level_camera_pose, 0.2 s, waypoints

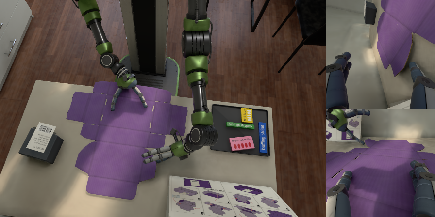R -134 1018 442, 11 23 -97, -99 -7 -13, 126, tips 0 -75 146, 12 74 147, -12 74 147. L -16 950 185, -89 35 -28, 33 94 11, 126, tips 0 75 145, 12 -74 147, -12 -74 147. Base. Camera 1034, 2 92 39, 100 -2 0
R466754361511523403401493487126t500500500i500500500m500500500 L496738296411535472533594511126t500500500i500500500m500500500 B500500500

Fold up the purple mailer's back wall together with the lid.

R466758361512526404401493485126t500495498m500491502 L490736303402502482503600496125t500499501 B500499500
